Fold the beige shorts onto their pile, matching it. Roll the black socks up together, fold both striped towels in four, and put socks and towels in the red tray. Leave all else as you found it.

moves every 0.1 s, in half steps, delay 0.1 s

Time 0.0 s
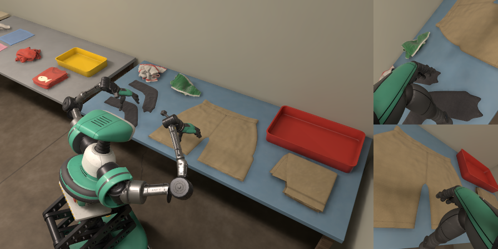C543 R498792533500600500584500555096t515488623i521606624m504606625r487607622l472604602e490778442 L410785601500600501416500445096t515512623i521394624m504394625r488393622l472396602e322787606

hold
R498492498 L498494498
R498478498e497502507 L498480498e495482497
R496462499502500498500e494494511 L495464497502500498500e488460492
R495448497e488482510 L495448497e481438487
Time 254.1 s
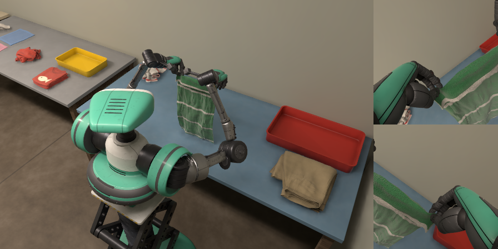C543 R532708536508595530545470584000t515545622i522556626m504552625r488547622l473549609e546738459 L489708564525595518436530429000t514450620i524442626m504440627r487450622l473448609e414739550

R502504502e513494483 L501504504e487498505
R511506514e510494486 L507506515502500500500
R521512525502500500500e504498491 L515510526502500498500
R524516532 L520516533
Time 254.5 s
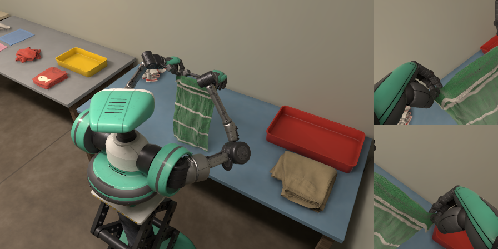C543 R533709537509595531545468584000t515545622i522556626m504552625r488547622l473549609e549736456 L490709565526595519436532430000t514450620i524442626m504440627r487450622l473448609e411738552

R527520538502500498500 L526520540
R530520541502500498500 L529522543502500498500
R531522543 L529522545
R530522541504500499500 L527522544
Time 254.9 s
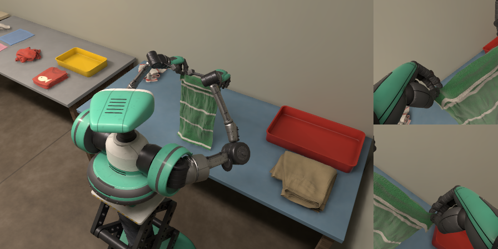C543 R538713544509594532544467583000t515545622i522556626m504552625r488547622l473549609e549737456 L495713573527594520437533430000t514450620i524442626m504440627r487450622l473448609e411740551

R527520538 L524520540502500498500
R527522534 L523520534504500497500
R524520532502500498500 L520520533
R524522532 L520522533
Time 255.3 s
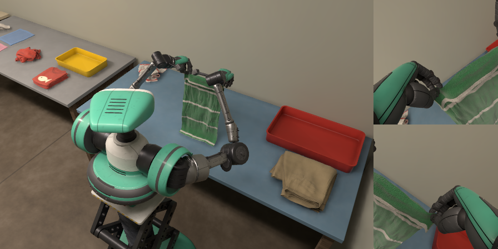C543 R543717552509594534544466583000t515545622i522556626m504552625r488547622l473549609e548739457 L501717580528594521437534430000t514450620i524442626m504440627r487450622l473448609e412741550

R522522532 L520522533502500500500
R522522532502502498500 L520522533
R522522530 L520522533502500498500
R524522530504500499500 L518522533502500498500
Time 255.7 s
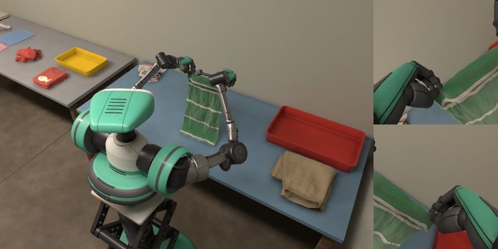C543 R547721559511593534544465583000t515545622i522556626m504552625r488547622l473549609e546740458 L505721587528593521437535430000t514450620i524443626m504440627r487450622l473448609e413742550

R524522530 L518522533
R524524530 L520524531
R522526528502500498500 L520524531502500500500
R522526528 L518524531504500497500
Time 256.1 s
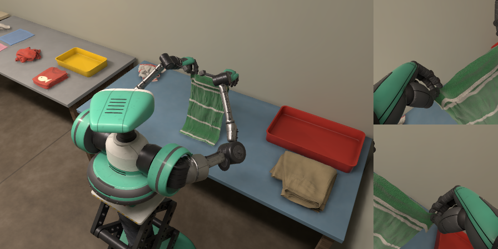C543 R552726565510593535544464582000t515545622i522556626m504552625r488547622l473549609e545741460 L509726593529593522437536431000t514450620i524442626m504440627r487450622l473448609e415743549

R522526528 L518524531
R522526528502502498500 L518526529
R521526526 L518526529
R521526526504500497500 L518526529502500500500
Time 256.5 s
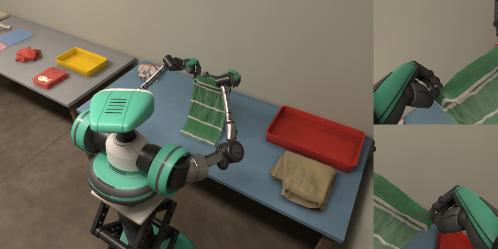C543 R555731571511593536544463582000t515545622i522556626m504552625r488547622l473549609e544742461 L513731599530593523438537431000t514450620i524442626m504440627r487450622l473448609e416744548

R521528526 L518528529504500497500
R522530528 L518528531
R522530528 L518530531
R522528528504500497500 L518528531
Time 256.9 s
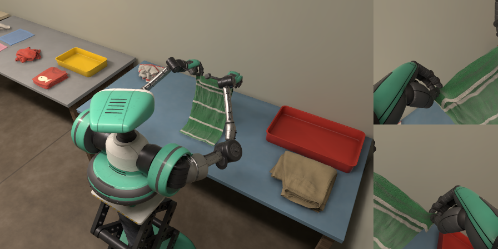C543 R559736576512592537543462582000t515545622i522556626m504552625r488547622l473549609e542743463 L517737605531592524438539432000t514450620i524442626m504440627r487450622l473448609e418744547

R522530528 L518530529504500497500
R521532526 L518528529
R521530525502502500500 L515532528
R519530525504502497500 L515530526502498498500
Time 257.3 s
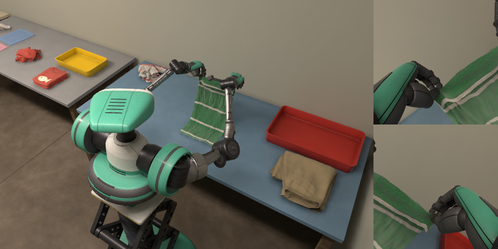C543 R563742582512591539543460581000t515545622i522556626m504552625r488547622l473549609e540743466 L521742611532591525438540432000t514450620i524442626m504440627r487450622l473448609e421744546

R517532523 L515532526
R516536521502500498500 L513532524504500497500
R516536517 L512534520
R515536515502500498500 L510536519
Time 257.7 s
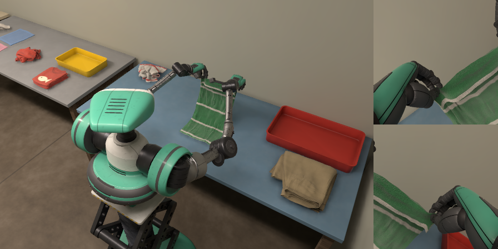C543 R566749587513591540543459580000t515545622i522556626m504552625r488547622l473549609e537743468 L524749615533591526439542432000t514450620i524442626m504440627r487450622l473448609e424744545

R513536514 L509536517
R510538512 L507538515
R510540510 L507540513
R510542508 L504542511
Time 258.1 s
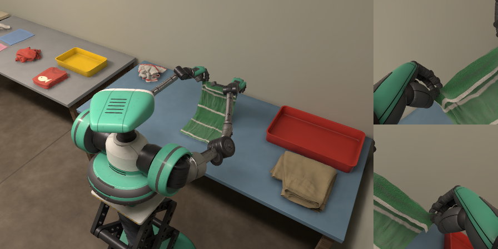C543 R568756590514590540542458580000t515545622i522556626m504552625r488547622l473549609e535744470 L526756618533591526439542433000t514450620i524442626m504440627r487450622l473448609e426745544

R510544508 L504544509
R507542507 L503542507
R505528503 L503528506
hold
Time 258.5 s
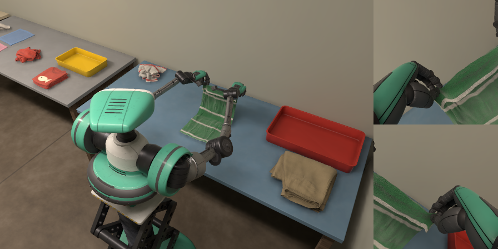C543 R570764592514590540542458580000t515545622i522556626m504552625r488547622l473549609e533745471 L527765620533591526439542432000t514450620i524442626m504440627r487450622l473448609e428746542

R502502498
hold
hold
hold
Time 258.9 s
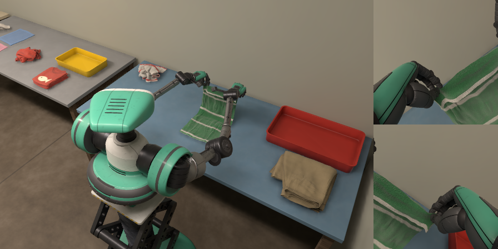C543 R570765592514590541542458580000t515545622i522556626m504552625r488547622l473549609e533746471 L527765620533591526439542433000t514450620i524443626m504440627r487450622l473448609e429746542

R504500499500500500500
hold
hold
R502500498
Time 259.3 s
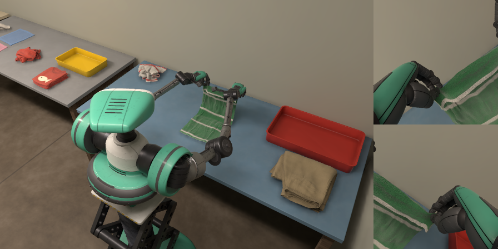C543 R570765592513590541542458580000t515545622i522556626m504552625r488547622l473549609e533746471 L527765620533591526439542433000t514450620i524443626m504440627r487450622l473448609e428746542

hold
hold
hold
hold
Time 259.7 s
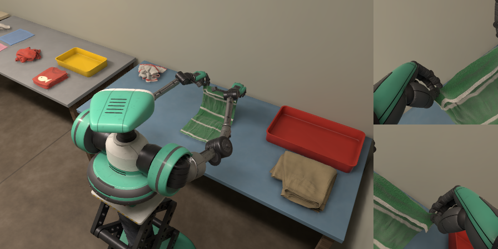C543 R570765592513590541542458580000t515545622i522556626m504552625r488547622l473549609e533746471 L527765620533591526439542433000t514450620i524443626m504440627r487450622l473448609e428746542

hold
hold
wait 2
R493510483494500503500e512506488 L487512486497500505500
R482522471487500507500 L477522474490500510500
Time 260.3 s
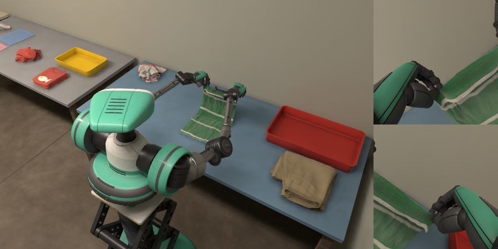C543 R570765592513590541542458580000t515545622i522556626m504552625r488547622l473549609e533746471 L527765620533591526439542433000t514450620i524443626m504440627r487450622l473448609e428746542

R474530462483500507500 L471530465486500513500e471520506
R474528462483500507500 L471526465486500513500
R476530462483500509500 L471530467486500513500
R477530464483500509500 L473532466486500513500
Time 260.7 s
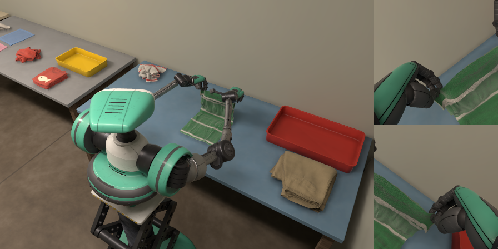C543 R565770586509594532544467584000t515545622i522556626m504552625r488547622l473549609e535749467 L523770614527594520437533430000t514450620i524443626m504440627r487450622l473448609e424750543

R479532463483500509500 L473532466486500513500
R479532463483500507500 L473532464486500513500
R478532461483500507500 L473532464486500511500
R478534461485500507500 L473534464488500510500
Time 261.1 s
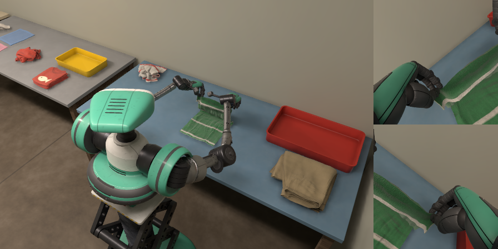C543 R560776578503597522546479586000t515545622i522556626m504552625r488547622l473549609e536752464 L517776607519598511434521427000t514450620i524443626m504440627r487450622l473448609e420753543

R476534462485500507500 L473534464488500510500
R476536462485500507500 L473536464488500512500
R478536461485500507500 L473534466488500510500
R481538463485500507500 L475536466488500510500
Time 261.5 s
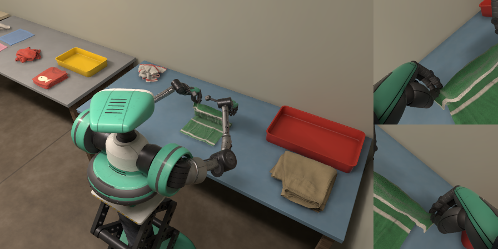C543 R555783571499599513546489588000t515545622i522556626m504552625r488547622l473549609e537756460 L512783599512599503433510426000t514450620i524443626m504440627r487450622l473448609e416757542

R482536467485500507500m501487493 L478536468488500510500
R482536469487502507500 L478538470488500512500
R484538470487502507500t507535478 L479538474490500510500
R485540472487500507500 L479538475490500510500
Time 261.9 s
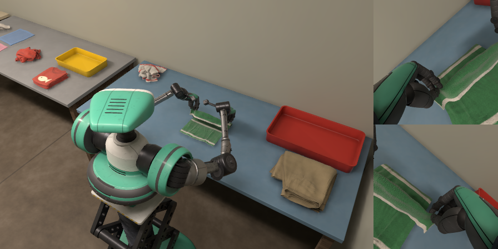C543 R550790564494600504547499588000t514545622i522557626m501552625r488547622l473549609e537759457 L508790592505600495433500426000t514450620i524442626m504440627r487450622l473448609e414761540

R485540472487500507500 L481540475490500510500
R485540472487500507500e502506489 L481538477490500510500
R487540474487500507500 L483542477490500510500
R490540478487500507500 L484540481490498510500
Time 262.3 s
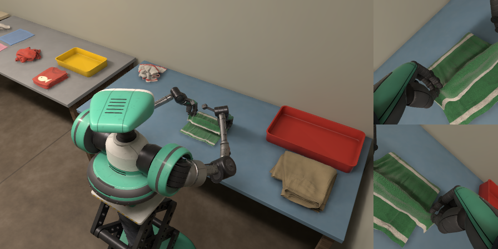C543 R547798559489599496547509588000t514545622i522557626m501552625r488547622l473549609e536761455 L504798587499599488433491426000t514450620i524442626m504440627r487450622l473448609e412763539

R492540481487500507500 L487540484490498510500
R493540487489500504500 L490538490491500508500
R497538493491500504500 L493538495493500505500
R499536496 L496536499495500505500
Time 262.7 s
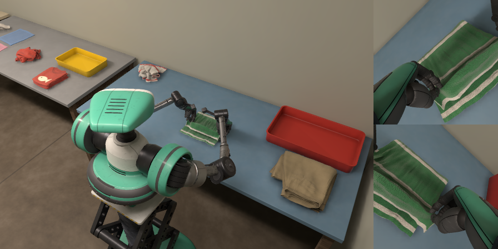C543 R544805555485598488546518587000t514545622i522557626m501552625r488547622l473549609e536763455 L502806584493598482434482427000t514450620i524442626m504440627r487450622l473448609e413765538

R502532498 L498532500
R504532497 L498530500
R504530497 L498530500
R502528498 L496528501
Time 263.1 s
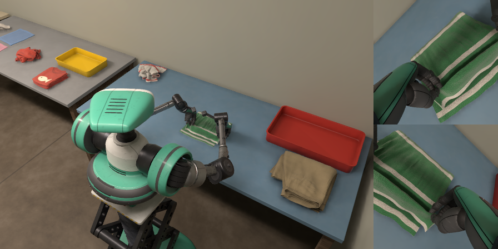C543 R544812555484598486546520586000t514545622i522557626m501552625r488547622l473549609e534764456 L502812583491597480435479427000t514450620i524442626m504440627r487450622l473448609e414766536

R502518498 L496518501
hold
R504502497
hold
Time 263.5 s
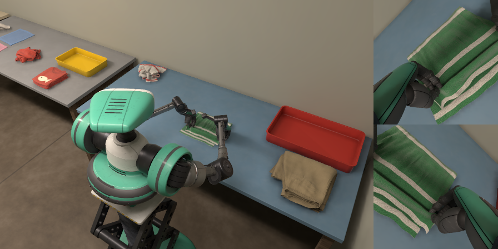C543 R544816555484598486546520586000t514545622i522557626m501552625r488547622l473549609e533765456 L502816583491598480435479427000t514450620i524442626m504440627r487450622l473448609e414766536

L498502500500500500500
R504492501502500498500 L499492504502500498500
R505474507506500497500 L502474510505500495500e492492510
R507458513507500495500 L505460513507500495500
R507452517509500494500 L507454517509500494500
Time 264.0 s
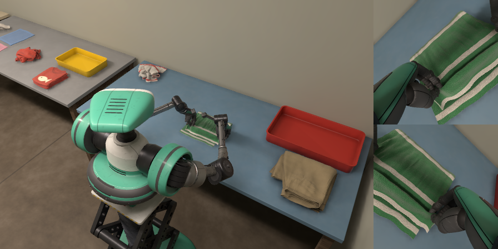C543 R544813556485598488546518587000t514545622i522557626m501552625r488547622l473549609e533765456 L502813584494598482434482427000t514450620i524443626m504440627r487450622l473448609e413766536

R510456519509500494500 L511454516509500492500
R512456518511500494500 L512456518509500492500
R514456520511500494500 L512458520509500492500
R514458520513500493500 L512458522510500490500
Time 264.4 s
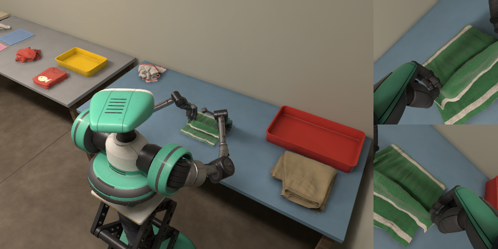C543 R546804560489599495547510588000t514545622i522557626m501552625r488547622l473549609e535762456 L504804588498599488434490426000t514450620i524443626m504440627r487450622l473448609e413764538

R514460522513500493500 L514458522512500490500
R516460521515500493500 L515460524512500490500
R517460525515500491500 L517460525512500490500
R519462525513500491500 L517462527512500490500
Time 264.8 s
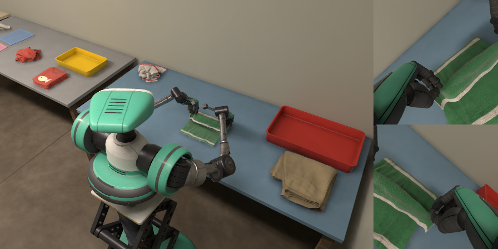C543 R550796565494600504547499588000t514546622i522557626m501552625r488547622l473549609e536761457 L508796593505600496433500426000t514450620i524443626m504440627r487450622l473448609e413762539

R519464527513500493500 L517464527510500490500
R519466527513500493500 L517466527510500490500
R520466529515500493500 L518468529512500490500
R520470529515500491500 L520468529512500490500
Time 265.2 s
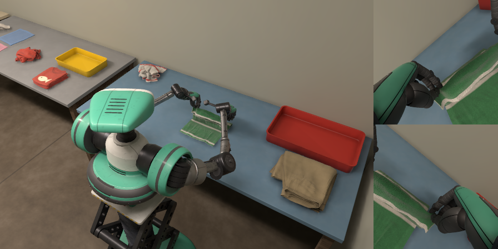C543 R554789571499599513547489588000t514546622i522557626m501552625r488547622l473549609e536759459 L512789599512599503434510426000t514450620i524443626m504440627r487450622l473448609e415760540

R522470530515500491500 L520468533512500488500
R525470534513500493500 L523468534510500490500
R528468540513500493500 L526470540510500490500
R531468543513500493500 L529468543512500490500
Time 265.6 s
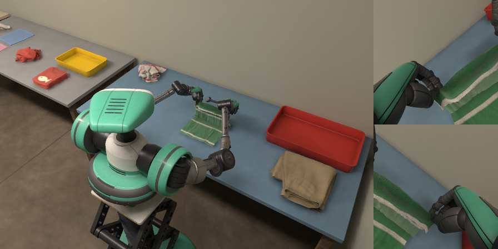C543 R558783578504597522546479586000t514546622i522557626m501552625r488547622l473549609e535756462 L516783606519598511435521427000t514450620i524443626m504440627r487450622l473448609e418757541

R531470543513500493500 L529472543512500490500
R528472541513500493500 L526472542512500490500
R523478534513500491500 L523478536511500492500
R517484525513500491500 L517484527511500492500
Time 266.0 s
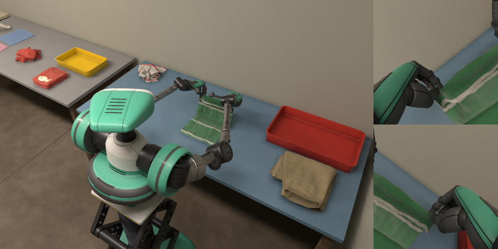C543 R564777587508595530545470584000t514546622i522557626m501552625r488547622l473549609e533751468 L522777614526595518437531429000t514450620i524443626m504440627r487450622l473448609e424752542

R509492513 L509492515507500495500
R502500502500502500500 L500500502500500500500
R494510489491502506500 L492510489493500505500
R486520478487500507500 L486520478490500510500
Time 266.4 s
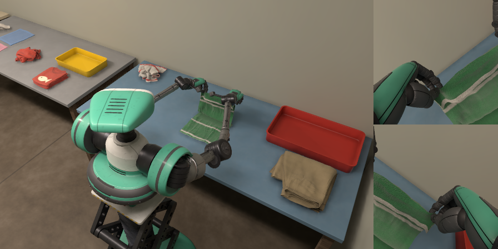C543 R566776589510594533544466583000t514546622i522557626m501552625r488547622l473549609e532749470 L524776617528594520437534430000t514450620i524443626m504440627r487450622l473448609e426750541

R480530469485500507500e511512484 L478530472488500512500
R477536464483500509500 L475534464486500513500
R476538462483500509500 L474538462486500511500
R476538462483500509500 L474540462486500511500e478518500
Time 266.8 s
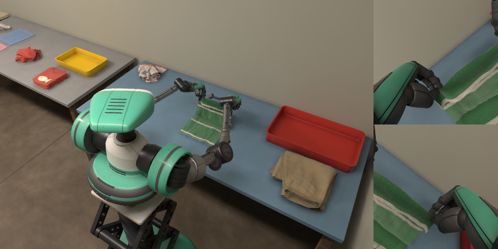C543 R562782583504597523546477586000t514546622i522557626m501552625r488547622l473549609e534751468 L520782610520597512435522428000t514450620i524443626m504440627r487450622l473448609e424753541

R477538464483500509500 L477538466486500513500
R478534468485500509500 L478534470486500513500
R480536471485500507500 L480534471486500513500
R483536473483500507500 L480536471486500513500
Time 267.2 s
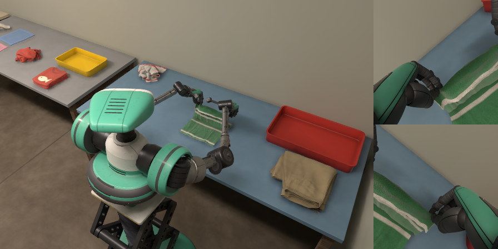C543 R557790576499599513547489588000t514546622i522557626m501552625r488547622l473549609e534755464 L515790603512599503434510426000t514450620i524443626m504440627r487450622l473448609e421756541

R483536473483500509500 L481536473488500512500
R483536473483500509500 L481536475488500510500
R483536475485500509500 L483536477486500511500
R483536477485500507500 L484536479486500513500
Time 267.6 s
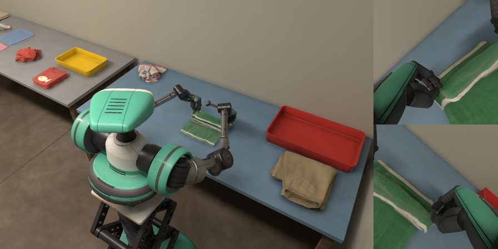C543 R553797570493600502547501588000t514546622i522557626m501552625r488547622l473549609e534757463 L511797598504600494433499426000t514450620i524443626m504440627r487450622l473448609e420758540

R486538478485500507500 L486538478488500512500
R486540478485500507500 L486540478490500510500
R488542482487500507500 L488542480489500508500
R491544483487500507500 L489544484489500508500
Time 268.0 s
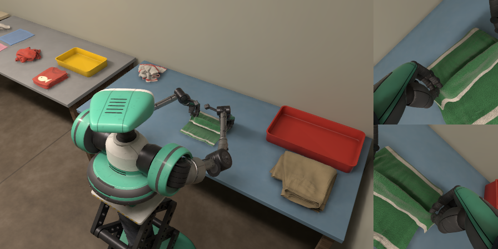C543 R550805565488599492547512587000t514546622i522557626m501552625r488547622l473549609e532758463 L508805593497599486434488426000t514450620i524443626m504440627r487450622l473448609e420759539

R494546489491500506500 L492546489491500508500
R497548494494500503500 L495548495
R500538498 L498538498
L498520500
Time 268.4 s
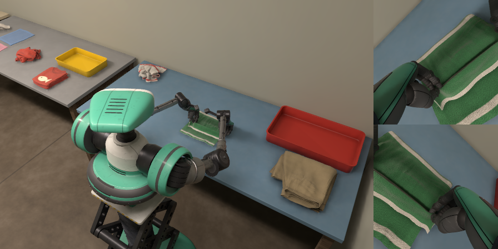C543 R549814563485598487546519587000t514546622i522557626m501552625r488547622l473549609e530760465 L507815591493598481434481427000t514450620i524443626m504440627r487450622l473448609e422760537

R500504498
hold
hold
R502496500 L500496502
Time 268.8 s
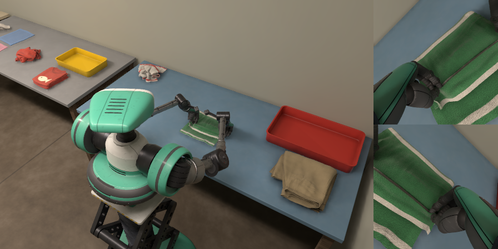C543 R548816563485598487546519587000t514546622i522557626m501552625r488547622l473549609e529760465 L507816591493598481434481427000t514450620i524443626m504440627r487450622l473448609e422761537

R503480504506500497500 L501480504504500497500
R505462505509500494500 L503462506507500493500
R505452507513500493500 L503452507510500490500
R508450509513500493500 L506450509510500490500
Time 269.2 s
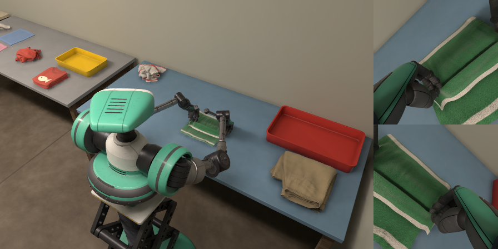C543 R549811564487599491547514587000t514546622i522557626m501552625r488547622l473549609e530760463 L507811592496599484434486426000t514450620i524443626m504440627r487450622l473448609e421761537

R508452511513500493500e518492488 L507454513511500492500
R510454512513500493500 L509456513510500490500
R511458514513500493500 L511458514512500490500
R511460516515500493500 L511458516512500490500
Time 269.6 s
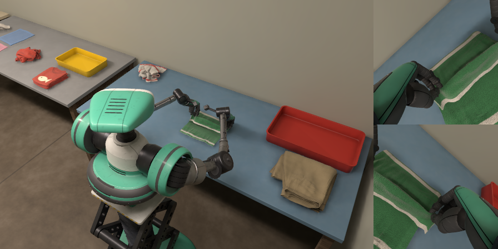C543 R551802567492600500547504588000t514546622i522557626m501552625r488547622l473549609e534759461 L509802595503600492433496426000t514450620i524443626m504440627r487450622l473448609e418761538

R514458518517500491500 L512458520514500487500e492492510
R514458522517500491500 L512458522514500487500
R517460523517500491500 L515460524514502487500
R517462525517500493500 L517460525514500487500
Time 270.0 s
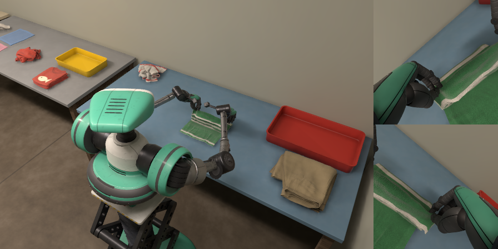C543 R554794571498599511547491588000t514546622i522557626m501552625r488547622l473549609e535759460 L512794599511599501434508426000t514450620i524443626m504440627r487450622l473448609e416760540

R519464527517500491500 L518464529514500487500
R520464529517500491500 L520466529514500487500
R520468529517500491500i497472486 L520470529514500487500
R522472528517500491500 L520470529514500487500
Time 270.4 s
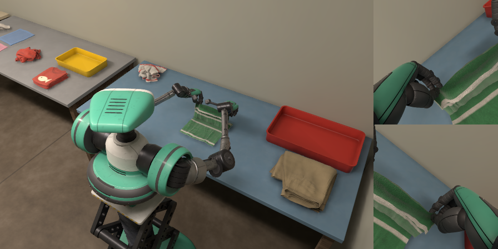C543 R558787577504597522546479586000t514546622i522557626m501552625r488547622l473549609e535757461 L516787605519598511435521427000t514450620i524443626m504440627r487450622l473448609e417758541

R522476530517500491500 L520474531514500487500
R522478532517500491500 L522478532514500487500
R523480536517500491500 L523482536514500487500
R526482540517500491500 L526480540514500487500
